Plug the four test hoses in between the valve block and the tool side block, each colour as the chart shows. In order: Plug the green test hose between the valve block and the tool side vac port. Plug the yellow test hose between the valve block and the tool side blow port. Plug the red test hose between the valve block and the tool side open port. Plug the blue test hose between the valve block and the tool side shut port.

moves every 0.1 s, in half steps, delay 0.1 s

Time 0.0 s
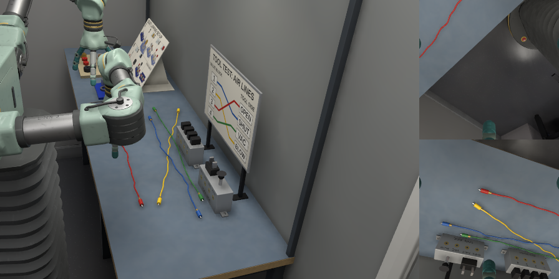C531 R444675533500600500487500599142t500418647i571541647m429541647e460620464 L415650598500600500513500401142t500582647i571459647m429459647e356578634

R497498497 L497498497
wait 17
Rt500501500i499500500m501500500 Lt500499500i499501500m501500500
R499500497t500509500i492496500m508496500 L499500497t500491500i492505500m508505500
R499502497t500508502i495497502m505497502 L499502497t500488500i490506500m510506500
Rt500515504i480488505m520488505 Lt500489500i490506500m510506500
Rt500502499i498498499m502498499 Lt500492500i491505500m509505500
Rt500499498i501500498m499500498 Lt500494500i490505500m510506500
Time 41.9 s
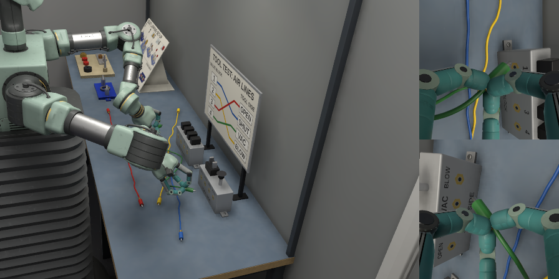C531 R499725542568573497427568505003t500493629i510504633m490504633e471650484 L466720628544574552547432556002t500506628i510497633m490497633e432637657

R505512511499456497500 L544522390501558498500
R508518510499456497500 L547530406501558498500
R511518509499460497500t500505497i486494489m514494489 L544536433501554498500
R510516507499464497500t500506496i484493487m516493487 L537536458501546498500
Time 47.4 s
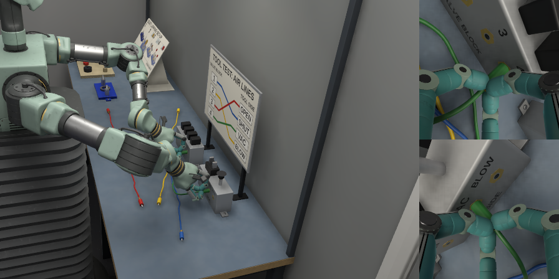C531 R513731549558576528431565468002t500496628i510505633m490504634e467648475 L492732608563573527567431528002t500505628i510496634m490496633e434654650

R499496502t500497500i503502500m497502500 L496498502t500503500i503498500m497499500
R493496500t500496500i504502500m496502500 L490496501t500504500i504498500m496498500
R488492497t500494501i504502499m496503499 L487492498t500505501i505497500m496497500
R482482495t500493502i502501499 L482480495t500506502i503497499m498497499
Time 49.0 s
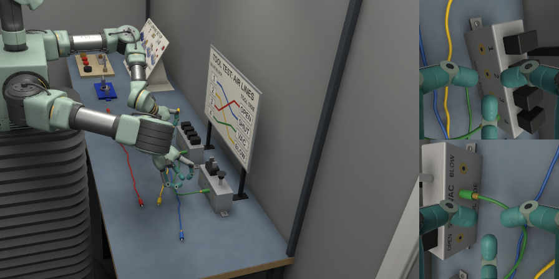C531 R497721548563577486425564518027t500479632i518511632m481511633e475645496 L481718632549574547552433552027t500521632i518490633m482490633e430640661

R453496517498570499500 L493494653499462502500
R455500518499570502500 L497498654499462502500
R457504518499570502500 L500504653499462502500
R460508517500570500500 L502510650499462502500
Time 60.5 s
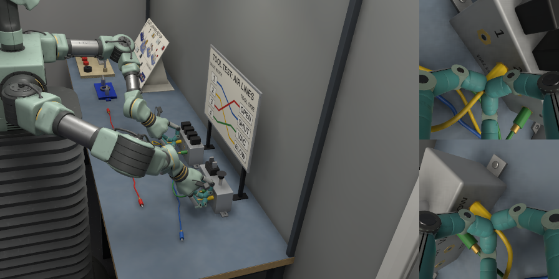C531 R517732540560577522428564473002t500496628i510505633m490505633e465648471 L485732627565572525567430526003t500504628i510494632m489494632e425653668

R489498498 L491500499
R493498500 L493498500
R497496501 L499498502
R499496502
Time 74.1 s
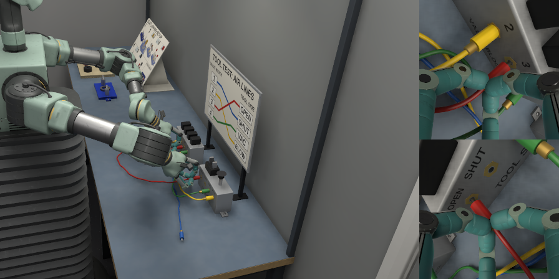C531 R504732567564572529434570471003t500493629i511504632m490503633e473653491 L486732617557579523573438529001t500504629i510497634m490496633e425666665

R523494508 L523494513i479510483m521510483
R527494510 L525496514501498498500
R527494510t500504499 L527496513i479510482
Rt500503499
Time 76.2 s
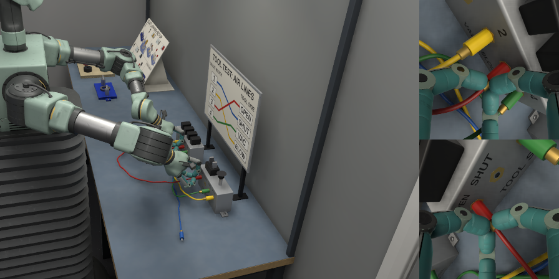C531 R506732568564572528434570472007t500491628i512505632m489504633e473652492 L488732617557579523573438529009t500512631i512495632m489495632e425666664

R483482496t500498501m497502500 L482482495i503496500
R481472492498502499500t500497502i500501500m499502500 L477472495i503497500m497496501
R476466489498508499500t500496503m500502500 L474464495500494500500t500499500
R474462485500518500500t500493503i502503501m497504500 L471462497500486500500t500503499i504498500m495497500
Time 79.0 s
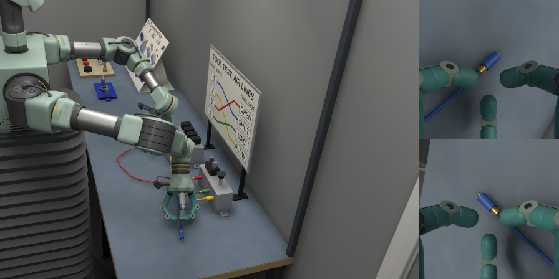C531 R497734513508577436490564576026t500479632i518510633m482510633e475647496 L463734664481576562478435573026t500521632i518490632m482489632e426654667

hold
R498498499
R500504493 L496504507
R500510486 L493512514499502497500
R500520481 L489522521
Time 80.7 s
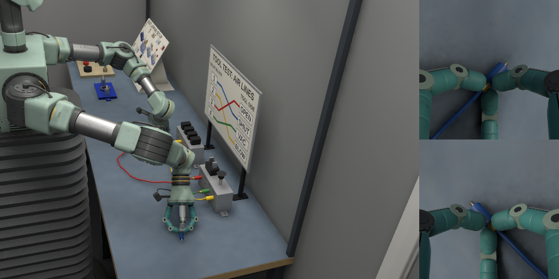C531 R498742508508577437491564576008t500487633i510505633m489505633e474653494 L461742669483577562479436574009t500512632i511494632m489495633e423661669

Lt500497498i496502497m505502496
Li496500497
Rt500504498i495499496m506499496 Li495500497
Lt500496498i494501496
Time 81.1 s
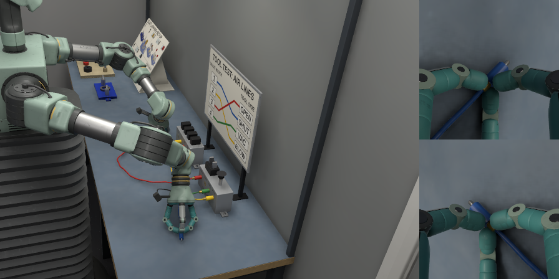C531 R498743508508577437491564576008t500487632i510504633m489504633e474654494 L461743669483577562479436574008t500513632i511496632m490496632e423661669

Rt500505498i493498495m507498496 Lt500495498i493501496m506502496
R498506499i492498494m508497495
Lt500495498i492502494m507502494
Rt500506498i490497493m509497494 Li491503494m508503494
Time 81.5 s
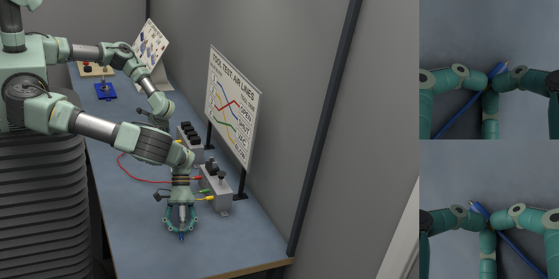C531 R498743508508577437491564577007t500488631i511504633m490504633e474654494 L461743669483577561479436574007t500512631i511496632m490496632e423661669

R498504499t500506497i490497492m510496493 Lt500495499i490503493m509503493
R497494498t500507497i489496491m510496492 L491496499t500495499m510504493
R494482498497498501500 L484484495i488504492m511504492
R489464502498490499500i487495490m512495491 L476466489501508498500i488505491m512505491
R485446509498476499500i486494489m513494490 L472448481501520498500t500496498i486506489m512506490
R479436517499460497500t500504497i487495490 L468434472503534499500t500495498m513506489
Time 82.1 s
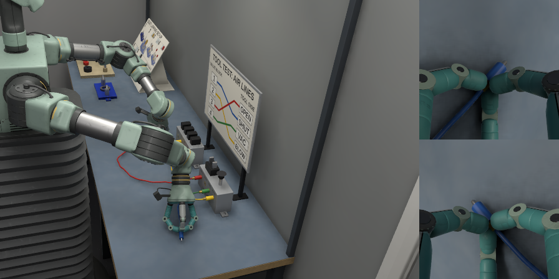C531 R498742508508577436490564576006t500491630i511505633m490505633e474652493 L460742668482577561479436574006t500509630i511495633m490495633e423659671

R477432528499446497500t500504498m514495490 L469432463503544499500t500494496
R479434539499440497500i486494489m514494489 L475436455504550498500m514505489
R483440548497438498500t500504498i485494488m515494488 L481442452503552499500i486506489
R484448557497436498500i484494487m516494487 L492448447503554499500i485506488m515506487
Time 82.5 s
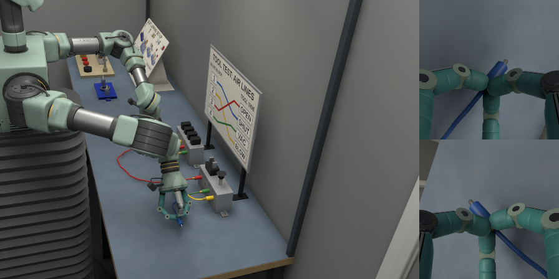C531 R495730512528576442469565570003t500493628i510503632m490503632e473644489 L455730662499576565497435576003t500507628i510496632m490497632e422649674

R485456562497436498500t500505498 L497456446503554499500t500495497m516506487
R488462566499436497500 L501464443503554499500
R490470570499436497500 L505470441503552499500t500496498i485506487
R492478571498436496500 L510476442503552499500e502512497
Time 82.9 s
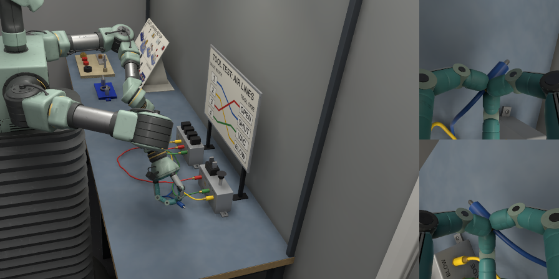C531 R493722523549575455446566552003t500494628i511503632m490503632e473640490 L456722653521575563521434572003t500506628i511496632m490497632e423644673

R495484573498436496500 L516484443501552498500
R499492571498436496500 L521492447502554497500
R503500572499436497500 L525500452502554497500
R508508568499436497500 L529508457504554498500
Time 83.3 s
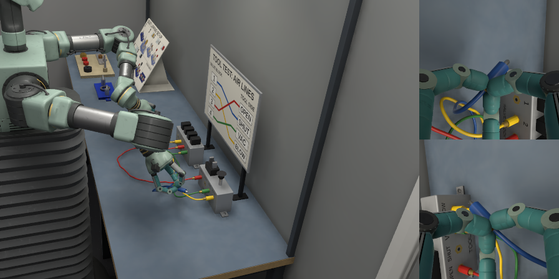C531 R493719534562574474433567531003t500494628i510503632m490504632e474642491 L458719644538574556540433563003t500506628i511496632m490497632e423646673

R512514563499436497500 L532516461503554499500
R518522557499436497500 L534524470501554498500
R522530550499436497500 L536530478501554498500
R522534539499442497500 L535532487502548497500
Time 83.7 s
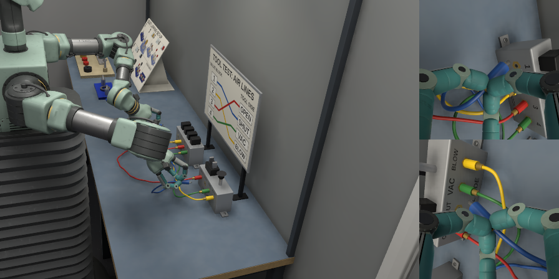C531 R495722548569573501427569500003t500494628i511503632m490504632e472647487 L466722635556573540559432543003t500506628i511497632m490497632e420654676

R522532529499450497500 L530532494502540497500
R521530519500466500500 L526532500501528498500
R520528513500480500500 L521528504
R513520509 L514520504498508499500t500496499i484505487
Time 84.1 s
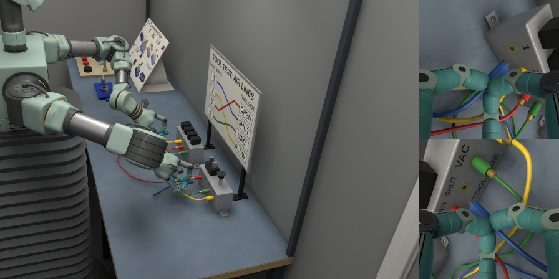C531 R500728554566572521432569477003t500494628i511503632m490504632e470649482 L472728633565572526567430526003t500506628i511497632m490497632e415659680

Lt500494497i484507487m517507487
hold
Rt500503499i483494486m516493486
hold
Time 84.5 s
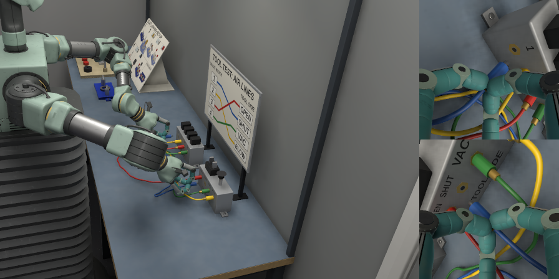C531 R502731556565572524432569475003t500494628i511503632m490504632e470650483 L474731633566572523567430524003t500506628i511497632m490497633e414660681

Lt500493496i482508486m518508485
R507498500499502502500t500504498i482493484m518493485 L504498505499498502500
R518498502498504506500e503496507 L512498508499498504500t500492496i481508485
R524498506497504508500e503500507 L519498510498498506500m519508484
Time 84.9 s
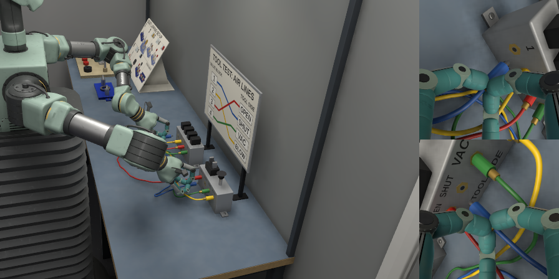C531 R502731556565572524432569475003t500494628i510503632m490504632e470650483 L474731634566572523568431525003t500506628i510497633m490497633e414660681

R525498509497502508500e503502509 L522500510498500506500i481508484
R519504510e505508515 L520504506m519509484
R515504510 L518506502
R511502509t500507496i482492485m518492485 L513502502
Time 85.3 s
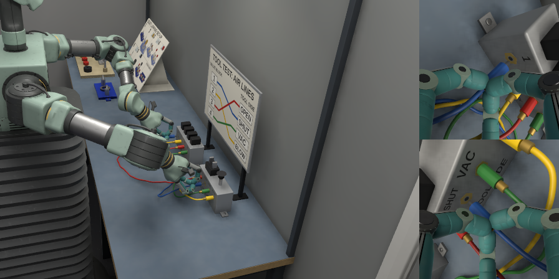C531 R506731557562575522429566475003t500494628i511503632m490504632e471650484 L478732635563574523570433525002t500505629i510496633m490496633e415658680

R508498505 L509500504
hold
hold
hold
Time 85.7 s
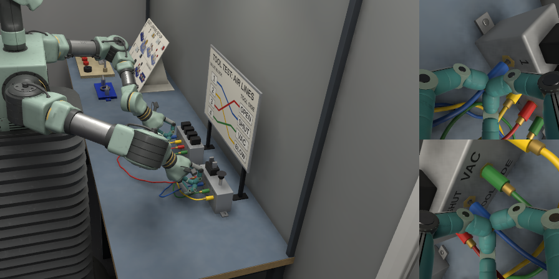C531 R508732558562576522429565475003t500494628i510504633m490504632e471651485 L479732635563575522570433525002t500505628i510496633m490496633e416658680

R509496504501502498500 L511496505500498500500
R516496505 L516496508499498502500
R522496507 L521494509
R524496506 L524494511
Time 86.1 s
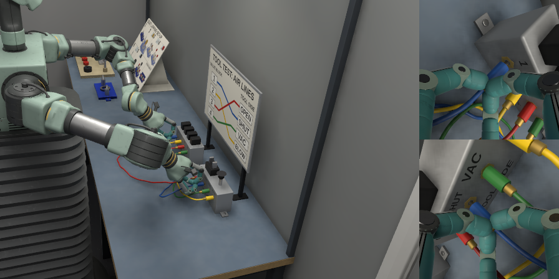C531 R508732558562576521428565476002t500495628i511504633m490504632e471651485 L480732636562575522571434526002t500504628i510496633m490496633e416658680

R526494508 L526494512
R528494509 L527496513
R528496509 L526496512
R524496506i481490485m519490485 Lt500493495i480510483m520511483
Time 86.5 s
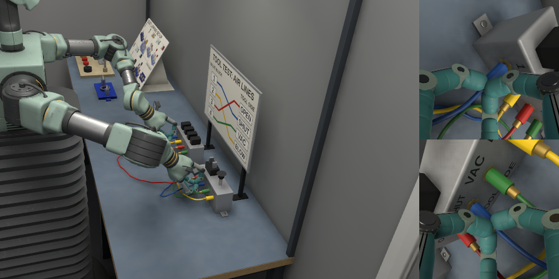C531 R509732558561576521428565476002t500496628i511505633m490505632e471651486 L481732636561576522571435526002t500504628i510495633m490495633e416657679

R509498501 L508496505
R500496500t500505497 L502498501
R494498498 L496498499
R492498497 L492498497
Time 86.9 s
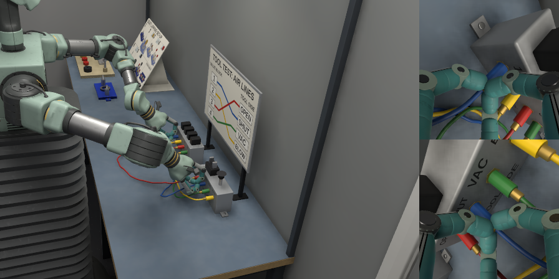C531 R510732559562576521428565476002t500496628i511505633m490505633e472651486 L482732636561576522571435526002t500504628i510495633m490495633e416657679

L494498498
R498496499 L497498501
R500496500 L499498502
Rt500507495i480491483
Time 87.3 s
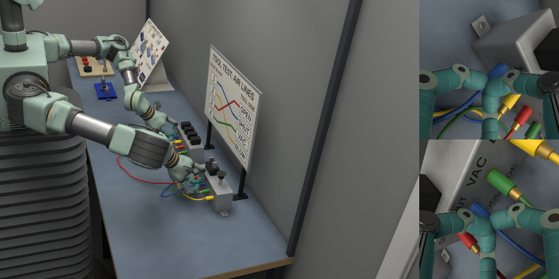C531 R510732558562575522429566476002t500495628i510504633m490504633e471651486 L481732636562575522571434526002t500504628i510496634m490496634e416658680

hold
hold
R500498500t500506497i482492485m518492486 L500498500t500494497i482509485m518509485
Rt500499500i490497492m510496492 Lt500501500i490504492m510504492
Rt500492503i500502497m500502497 L500498500502500501500t500509503i500499497m500498497
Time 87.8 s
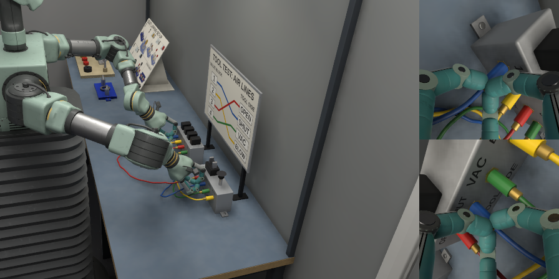C531 R510732558562575521429566476002t500495628i510504634m490504633e471651486 L481732636562575522571434526002t500504629i510496634m490496634e416658680

Rt500489504i503504499m496504499 Lt500512504i503496499m496496499
Rt500489505i504505500m496505500 Lt500511504i504495499
Rt500490505i504505501m496505501 Lt500510504i504495500m495496500
R497498501t500496502i504504501m496504501 Lt500505502i502498500m496496501
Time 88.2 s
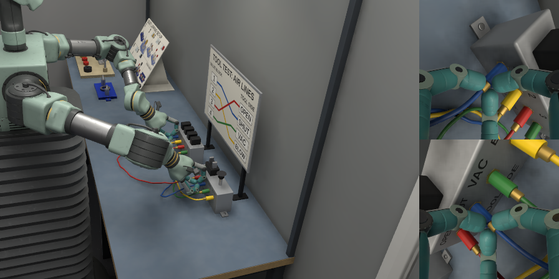C531 R510732558563575521429566476011t500487631i512506632m488506632e471651486 L482732636561576523571434526011t500513631i512493632m488494632e416657679

Rt500496502 Lt500504502
Ri503503501 Li499501500m497497501
R497498501m498502501 L500498500m497497501
R496496499t500496502 L496496499
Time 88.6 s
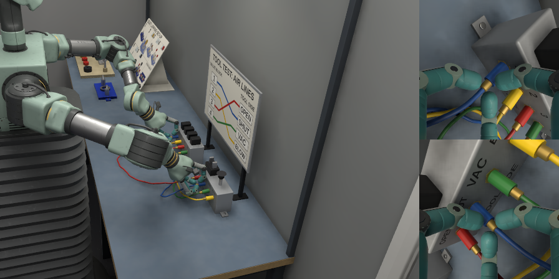C531 R510732558563575521429566476016t500485632i514508632m486508632e471651486 L481732636562575523571434526017t500515632i514491632m486492632e416658679

R491494499m498502502 L492494497t500504502
R486488496m498501502 L488486497m499498501
R480478494 L483478493t500502502m499499502
R475466491t500501500i501501501m499500501 L475466491t500499500
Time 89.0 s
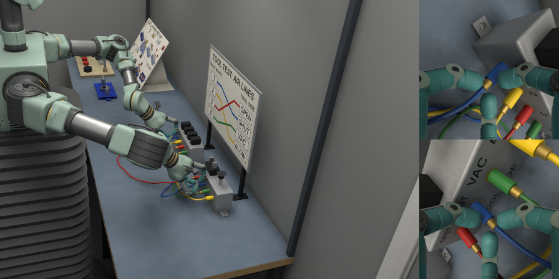C531 R509731558563575521429566476020t500482634i515509632m485509633e471651485 L481731636562575523571434526019t500518633i513492632m485490632e416657680

R472454489t500502499i499499500m501499500 L471454490t500497499m500500501
R465440477501500498500t500493499i507503500m493503499 L459440490499500497500t500507499i509495501m493497500
R458426463501500496500t500490500i509504500m491505499 L447426489501500496500t500510500i511494501m491496499e496448514
R451418447t500490500i508504500 L437418490t500510500i510495500e495442511
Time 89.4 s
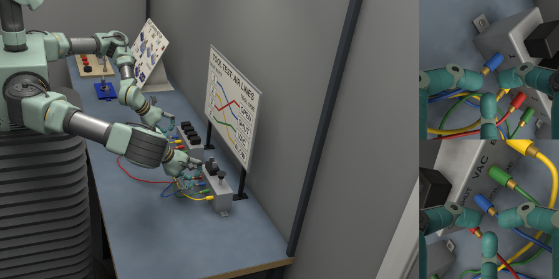C531 R505724556563575522429566476022t500482633i516510633m484510634e470647481 L476725634562575523571434526021t500518633i515491632m483489634e415653681

R450418434m496503500 L429418492502500497500t500505499m496498499
R451422425501498498500 L428422493
R454428417501498498500 L427428495
R457434412 L427432498501498498500
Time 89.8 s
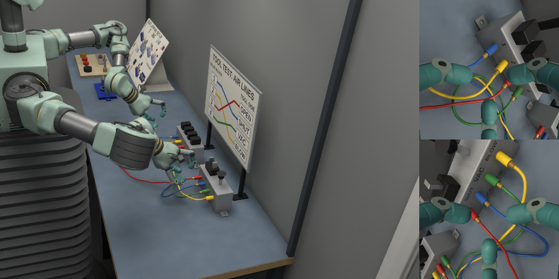C531 R497711545564574522430568476040t500472633i524514633m476514633e463640467 L465711633564574523569432525040t500528633i524486632m476486633e414643683

R462440413499500497500 L433440499
R474458438 L454458501501500498500
R485478468 L476480501
hold
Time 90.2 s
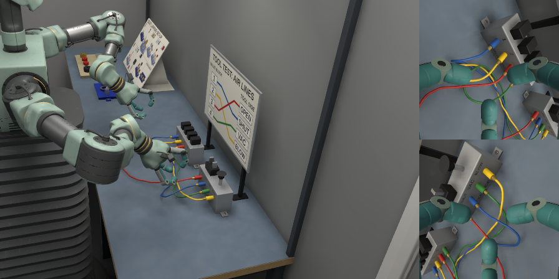C531 R490701530565573523431569476040t500471633i524514633m476514633e448638450 L454700632564573523568431525040t500528632i524486632m476486632e413634684

R499498502500500500500
hold
hold
hold
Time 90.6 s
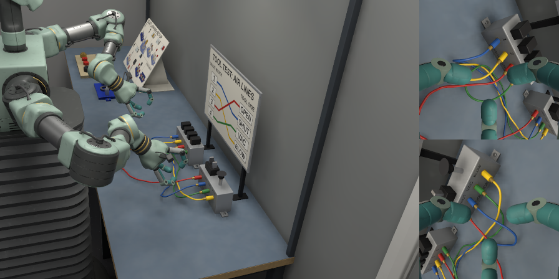C531 R490700530565573523431569476040t500471633i524514633m476514633e446638449 L454700632564573523568432525040t500528632i524486632m476486632e413633684

hold
hold
hold
hold
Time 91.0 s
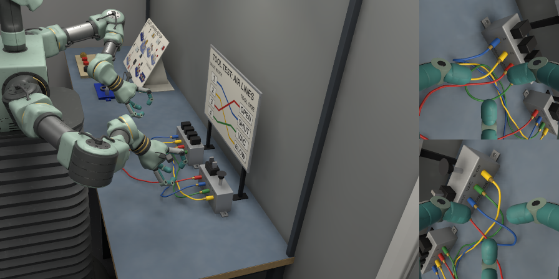C531 R490700529565573523432569476040t500471633i524514633m476514633e446638448 L453700632564573523568431525040t500528632i524486632m476486632e413633684

hold
hold
hold
hold
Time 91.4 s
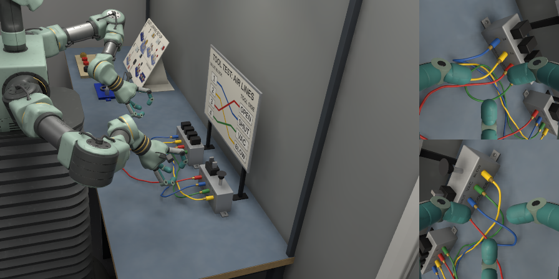C531 R490700529565573523431569476040t500471633i524514633m476514633e446638448 L453700632564573523568431525040t500528632i524486632m476486632e413633684

hold
hold
hold
hold
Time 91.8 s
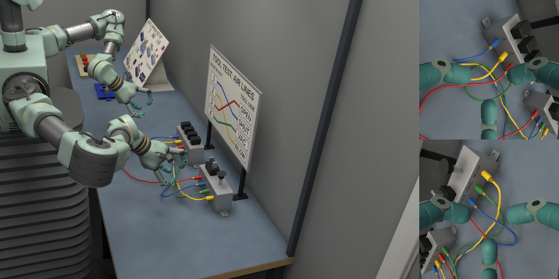C531 R490700529565573523432569476040t500471633i524514633m476514633e446638448 L453700632564573523568431525040t500528632i524486632m476486632e413633684

done
